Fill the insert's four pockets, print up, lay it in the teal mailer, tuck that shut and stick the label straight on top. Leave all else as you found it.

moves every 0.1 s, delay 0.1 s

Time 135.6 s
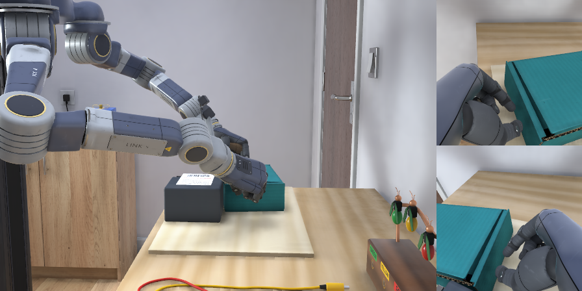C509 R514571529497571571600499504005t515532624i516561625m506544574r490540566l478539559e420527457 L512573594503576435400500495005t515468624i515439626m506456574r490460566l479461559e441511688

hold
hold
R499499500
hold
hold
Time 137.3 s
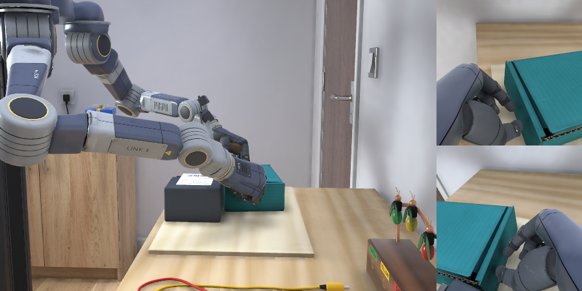C509 R514573532497570571600499504005t515532624i516561625m506544574r490540566l478539559e421528458 L512573594503576435400500495005t515468624i515439626m506456574r490460566l479461559e428532682

R500499505 L499499494
hold
R500497503500500502500 L500498497499501503500
R502495504500501506500 L503495497499501506500i500500499
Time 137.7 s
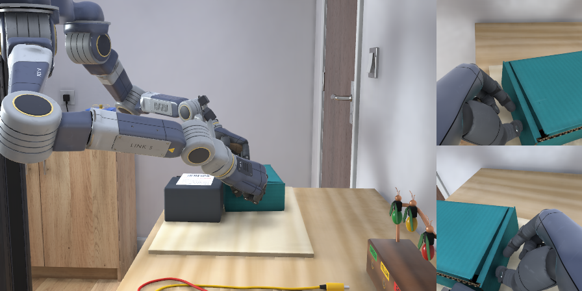C509 R515572532496571570600501505006t515532624i516561625m506544574r490540566l478539559e423526457 L512572593502576435400498495005t515468624i515439626m506456574r490460566l479461559e430532682

R505492504500501510500i500501501 L508492498499501510500
R508490504500501513500 L512490498499502513500
R510488504500501516500 L515488498499502515500
R511487504500501517500t501500500 L516486498500502517500
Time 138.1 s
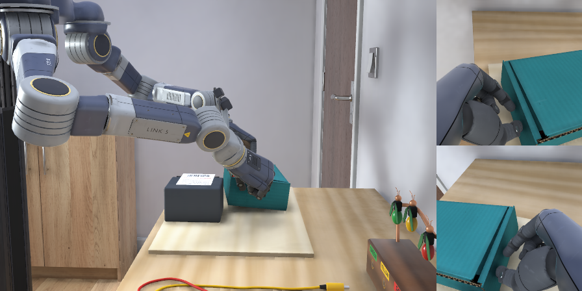C509 R518569532486570570598517503006t515532624i515561626m506544574r490540566l478539559e429520457 L516570593489575434402483497005t514468624i515439625m506456575r490460566l479461559e438525683

R512488503500502518500e534478510 L517486498500502518500
R513488503501502518500e533480513 L517487497499502518500t501500500
R514489503501501518500 L518489497499502517500i500500501
R515490503500501518500 L518490497499502517500
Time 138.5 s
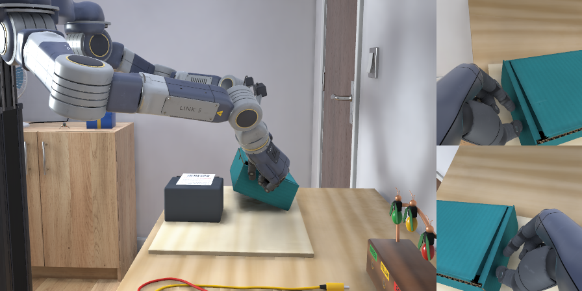C509 R523564532469564570590543500006t515532624i515562626m506544574r490540566l478539559e443511460 L523565593467569435410457499005t514467624i515438625m506456575r490460566l479461559e453516678

R515492503500501518500 L518491497500501518500t501501500
R515492503501501517500 L518491497500501517500
R513494503501501515500 L516493496499501515500
R510495503501500512500 L512494496499501513500
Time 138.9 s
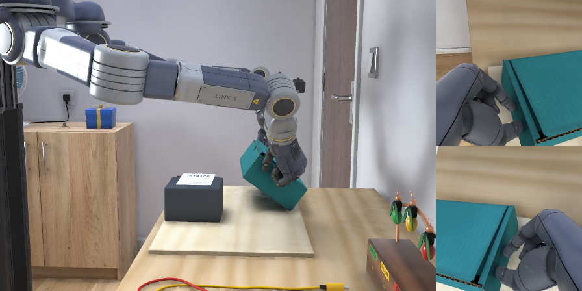C509 R530561532455554571576565498006t515532624i515562626m506544574r490540566l478539559e456506471 L531561593450558436424435501006t515468624i515438626m506456575r490460566l479461559e466511667

R505496504501500507500 L506495496t501500500i500502499
R499498504t501500501 L500497497
R493499504501500495500 L493499497499501495500e495499508
R488501504500500489500i500499499e485502480 L488501497499500489500
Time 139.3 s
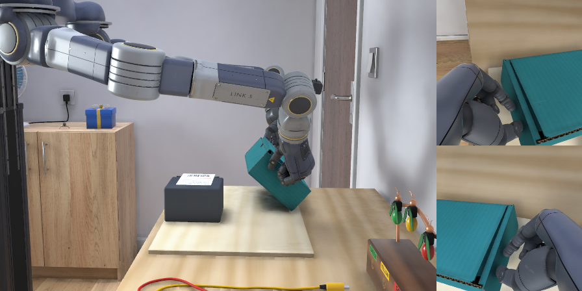C509 R532560532452551572572570498006t514533625i515562626m506544574r490540566l478539559e461505475 L533561593446554436428430501006t515468624i515438626m506456575r490460566l479461559e470509661

R484503504500499485500t502500500 L484502497499500485500
R482504504500499483500 L482504498499500483500
R482506503500500482500i500499500 L482505498499500482500
R482507503501500482500t503500500i500498500 L483507498499501482500i501502499
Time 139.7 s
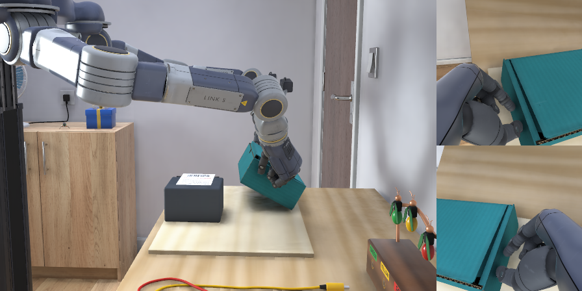C509 R526563533466562571587550498006t514532625i515562625m506544574r490540566l478539559e449508464 L527563593461566436414450501006t515468624i515438626m506456575r490460566l479461559e460513673

R483508503501500482500e472514484 L484508498499501482500t502499500
R484509503500500482500e473513487 L484508498498500482500
R485510504500500482500e473517490 L484509498498500482500t501499500i500501500
R486511504500499482500e473520494 L485511498499500483500t501495499i500504499m500501498r500500499l500500499e475515510
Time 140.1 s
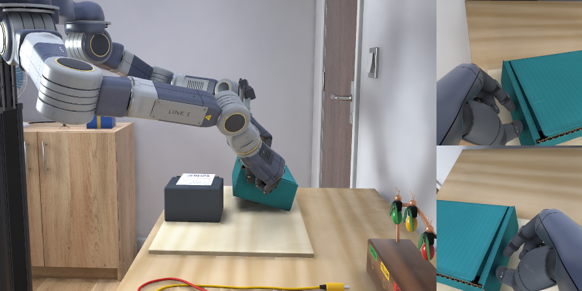C509 R521567533482569570596528497005t514532625i515561625m506544574r490540566l478539559e439512458 L522567593477573435404472502005t515468624i516439625m506456575r490460566l479461559e451518679

R487510503501499484500e475520497 L487510497499500484500t501491498i501508498m500500497r500500497l500500497e478515506
R489509503501500486500e478519499 L489509497499501486500m500500497
R492508503500500489500 L491508497499501489500t501496499i501504499m500500497r500500497l500500497
R494506503500500492500t504501500 L494505498499500492500t499507502i499493502m500500502r500500502l500500502
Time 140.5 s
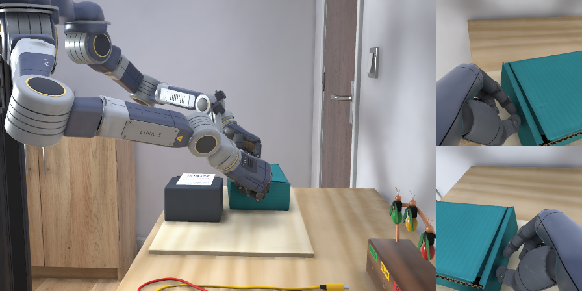C509 R517572533499571570600504498006t514532625i515561625m506544574r490540566l478539559e426521456 L518572593495576435400496502000t516460622i516445623m506456571r491460563l479461556e438526682

R496503501501500495500t504501499 L496502501499500495500t499508502i498492503m500500502l500500502
R497501498t504500499i500501500 L497500503i498491502m500500502
R499496493500500500500 L499497507i499495501m500500501l500500501
R499490490t500499500 L500490510i500499500l500500501
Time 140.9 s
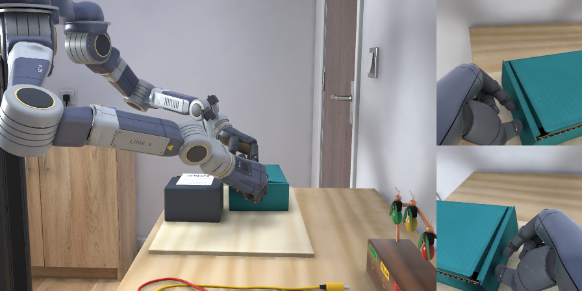C509 R516572532501571571600500498004t517533624i516561625m506544574r490540566l478539559e423524456 L517572594499576435400500502006t515467624i515437626m507456573r491460565l479461558e435528683

R499479492t498499501 L499479508i500502500
R498471497 L499471504e504483508
R499479499 L499479501i500502499
R499493500t499500500
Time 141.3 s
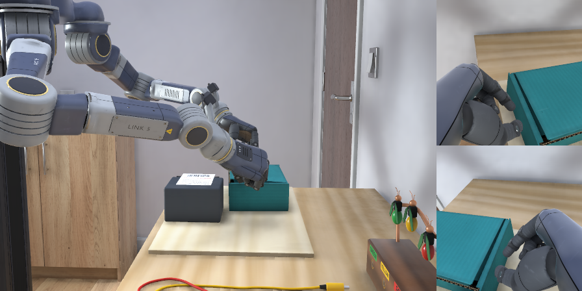C509 R516563529501571570600500498006t516532624i516561625m506544574r490540566l478539559e422518453 L517563597499576435400500502005t515467624i515438626m507456574r491460566l479461559e435521686

L499499500
hold
R499499502 L498498499500500501500t500504500i499496500
R499496509499498500500 L493495495501497504500
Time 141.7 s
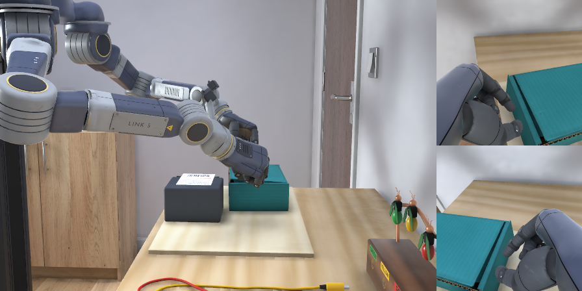C509 R516563529501571571600500498006t515532624i516561625m506544574r490540566l478539559e422518453 L517563597498576435400500502005t515468624i515439625m507456574r491460566l479461559e435521687

R499492519497495500500e518486500 L489491490503494508500
R499490529494492499500 L487490487504492512500
R498491536491489499500 L487490487504491514500i500499500
R498493539490488499500 L488492488503491514500
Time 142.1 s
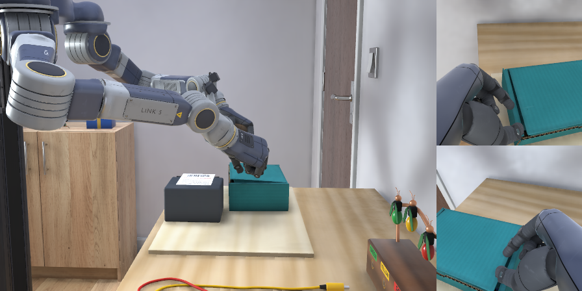C509 R515559541494577564599500510006t515532624i516561625m506544574r490540566l478539559e433511455 L512559592492578438402483490011t515471624i515435625m507456574r491460566l479461559e441520684

R498495538491488498500e537483516 L489494489502491514500
R498499539491488498500e536486519 L489496489501490514500
R497502538492489498500e534490522 L489497489501490515500
R497504530494492498500 L490498490500491515500
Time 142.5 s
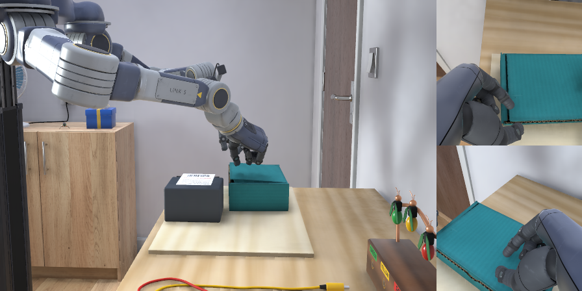C509 R515559556486584552597500526006t515532624i516561625m506544574r490540566l478539559e445506460 L508557588486577438409465477011t515471624i515435625m507456574r491460566l479461559e448518681

R498506520497495499500 L491498491499491514500e516494489
R498508510 L491499490498491514500e513496490
R498509502 L491500490497491515500e511500490
R499509499 L492501490496491515500
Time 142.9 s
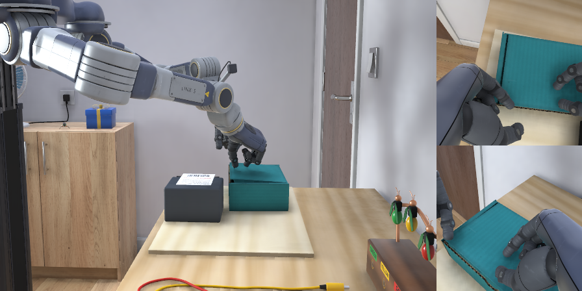C509 R514563563483586547595500532006t515532624i516561625m506544574r490540566l478539559e452505466 L504556583478571434424445466011t515471624i515435625m507456574r491460566l479461559e455516676

R499509499 L492501491496491514500
R499510500 L492502491495491513500
R499508500 L492503491494490513500
R499501500t499500500 L491503491493490513500
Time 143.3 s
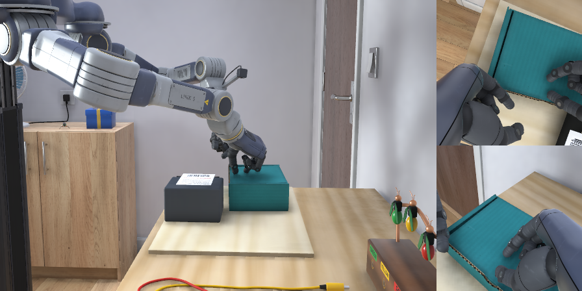C509 R514566563484586548595500532005t516532624i516560625m506544574r490540566l478539559e452508467 L500557578474559424446426461011t515471624i515435625m507456574r491460566l479461559e457520672

R498496500499500500500 L491504491493491513500
R498491500 L492505491492491512500
R499489500 L492505491491491511500e492513498
R499492500 L491505491491490511500
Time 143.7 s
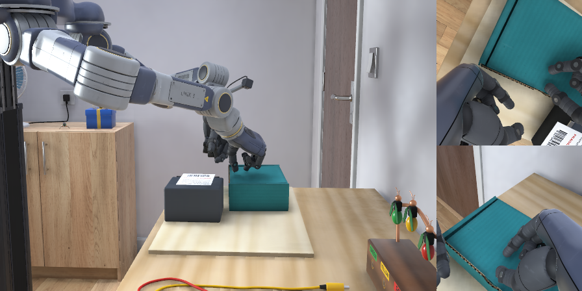C509 R514564563484587547595500532006t515532624i516561625m506544574r490540566l478539559e452507467 L497559574475546415464414464011t515471624i515435625m507456574r491460566l479461559e455524671

L490506490490490511500
L490507489489491510500
L491509488489491509500
L490510487489490509500
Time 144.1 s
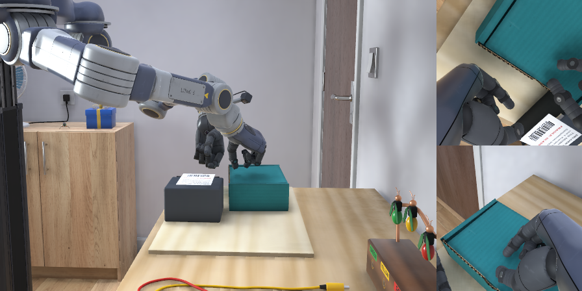C509 R514563563484587547595500532006t515532624i516561625m506544574r490540566l478539559e452506466 L493561568484526405486404476011t515471624i515435625m507456574r491460566l479461559e447535669

L489511486489491508500
L489511485489492507500
L491511486490493505500
L494507492494496503500
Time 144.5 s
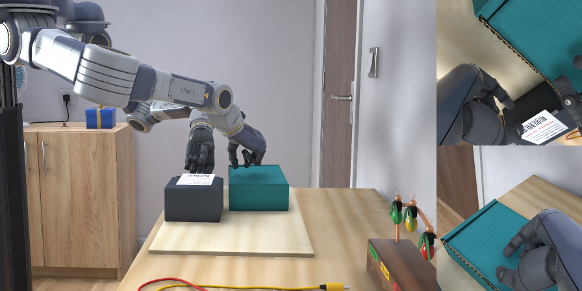C509 R514563563484587547595500532006t515532624i516561625m506544574r490540566l478539559e452506466 L490565562493510401498401490011t515471624i515435625m507456574r491460566l479461559e440543666

hold
Le503497502
hold
hold
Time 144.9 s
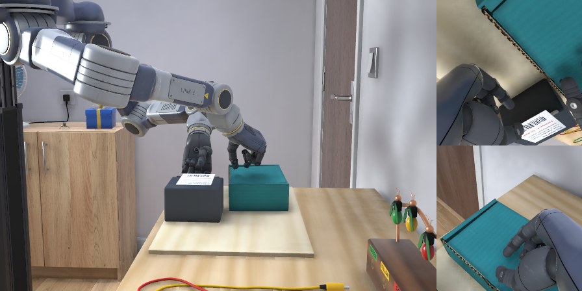C509 R514563563484587547595500532006t515532624i516561625m506544574r490540566l478539559e452506466 L489566561495506400500400494011t515471624i515435625m507456574r491460566l479461559e436546665

R501492500
R503485499t500496500i499505500e502490499 L499499499t500497500i500503500
R504485492501502500500t500492500i499508500e498489495 L499500495t500496499
R505488483502505500500e491494490 L498500490t500498500i500502500
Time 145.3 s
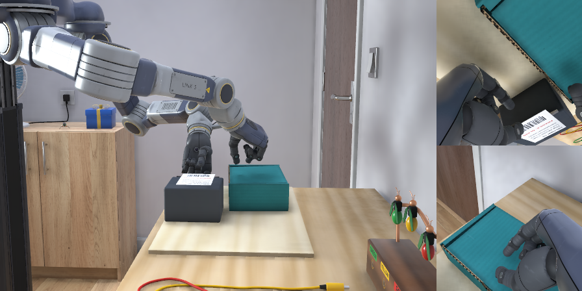C509 R515559562484587548595500532009t515530624i515563625m506544574r490540566l478539559e453504466 L489566560495507400500400493009t515470624i515436625m507456574r491460566l479461559e437545665

R507492472503510499500 L497500487t500497499i500502499
R508495464504514499500 L497499486501500499500t500497499i500503499m500500498r499500498l500500498
R507497462504516499500i500501500 L498499486t500499500i500501500m499500500r499500500l501500500
R507498463504516499500 L498499487t500499500i500502500m500500498r500500499l500500499
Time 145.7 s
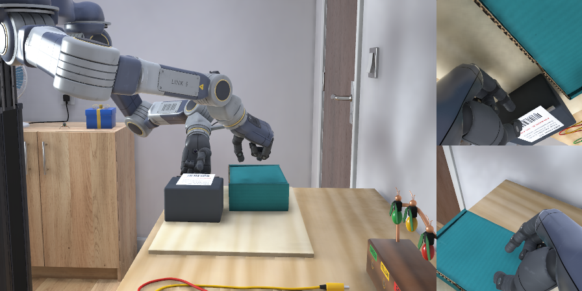C509 R519556549494584554599498515017t515524624i515569625m506544574r490540566l478539559e446503460 L488566555495507400499400493004t515466623i516439624m507456573r490460565l479461558e439546663

R506499469503513499500e482503490 L498500488m500500497r500499498l500499498
R505498477502508500500 L498500489t500502501i500498501m500500501r500500501l500500501
R503499487501504500500 L499500494
R500499496 Lr500500502
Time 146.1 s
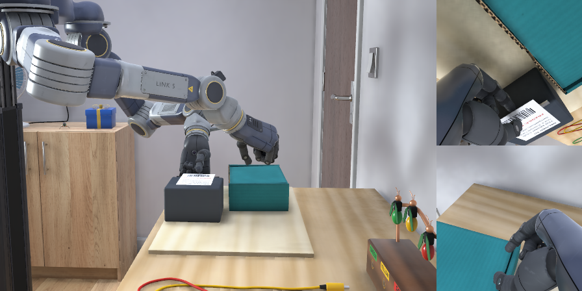C509 R523555536504582557600497498018t515524624i515569625m506544574r490540566l478539559e437505455 L488566549495508400499400492005t515467624i516439625m506456572r490460565l479461558e443546660

Lm500500501
Lt500495500i500505500
Lt500494500i500506500
Lt500494500i500506500
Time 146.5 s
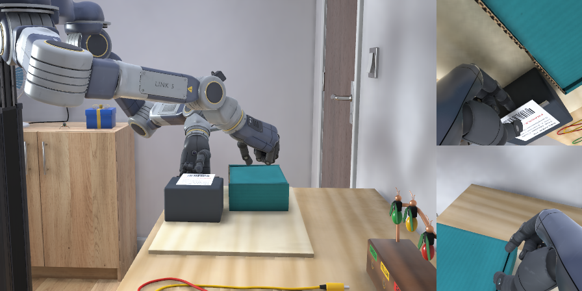C509 R523555536504582558600497498018t515524624i515569625m506544574r490540566l478539559e436505455 L488567549495508400499400493003t515466625i516440626m506456574r490460566l479461559e443546659

Lt500494500i501506500
Lt500495500i501506500
Lt500497499
Lt501495498i501506498m500500499r500500499l500500499
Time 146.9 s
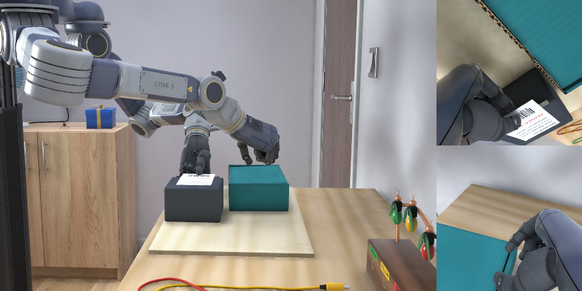C509 R523555536504582558600497498018t515524624i515569625m506544574r490540566l478539559e436505455 L488566549495507400499400493000t515461625i516447626m506456574r490460566l479461559e443546659

Lm500500497r500500497l500500498
Lt501493498i501505498l501500497
Lt500492498i500503499m500500497r500500497
Lm500500497r500499498l500499498
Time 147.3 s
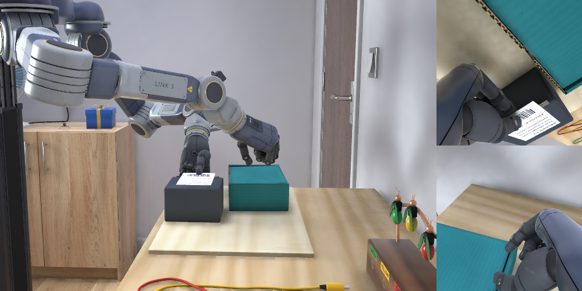C509 R523555536504582558600497498018t515524624i515569625m506544574r490540566l478539559e436505455 L488567549495508400499400492000t515462625i517450625m506456571r490460563l479461557e443546659

Lr500499498
hold
L499499501
L499497503
